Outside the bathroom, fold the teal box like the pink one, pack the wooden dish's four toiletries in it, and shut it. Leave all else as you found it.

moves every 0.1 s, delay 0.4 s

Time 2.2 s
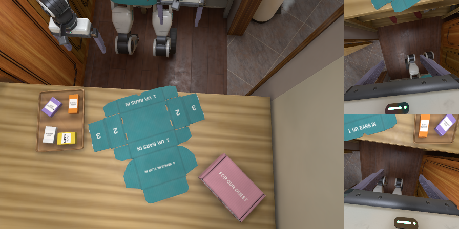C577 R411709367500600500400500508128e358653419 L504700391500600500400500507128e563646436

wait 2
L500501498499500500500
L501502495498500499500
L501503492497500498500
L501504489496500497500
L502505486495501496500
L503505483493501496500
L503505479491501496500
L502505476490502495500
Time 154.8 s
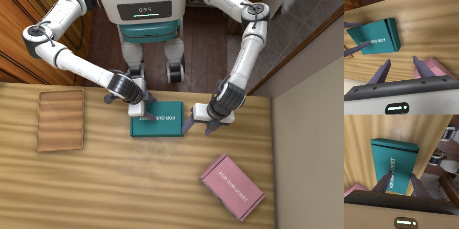C577 R478724307530596499500501600068e394661346 L523706283473593477596526494080e568657367

hold
hold
hold
hold
hold
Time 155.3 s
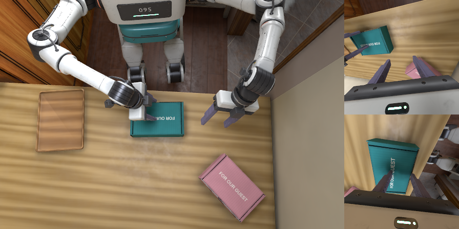C577 R478725307530595504500496600066e395663345 L534700288472593475596527493080e576657374

R499489501500500500514e501491503
R497472501497500500500
R485463503494500500500
R470466505494500501500
R459472505494500501500
R455476506493500501500 L500500500
R454477507493500501500
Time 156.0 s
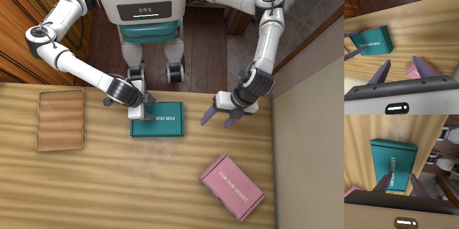C577 R478720307529596502500498600066e395659346 L534701287472593475596527493080e575657374

R453477507493500502500e463494526
R453477507493500502500e466496527
R457478506494500502500e469500524
R473487504e482501514
R491496501499500501500
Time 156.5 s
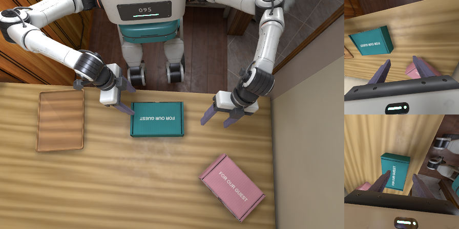C577 R454703311528595487500513599080e371653360 L534701288472593475596527493080e575657374

hold
hold
hold
hold
hold
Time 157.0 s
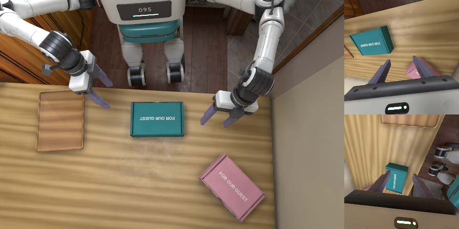C577 R439695313526594480500521598080e362653367 L534701288472593475596527493080e575657374

hold
hold
hold
hold
hold
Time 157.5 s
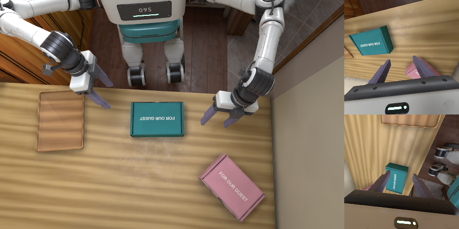C577 R439695313526595480500521598080e362653367 L534701288472593475596527493080e575657374

hold
hold
hold
hold
hold
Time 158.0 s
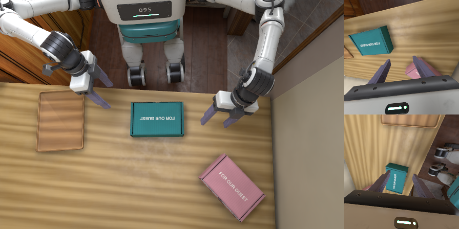C577 R439696313526595480500521598080e362653367 L534701288472593475596527493080e575657374

done
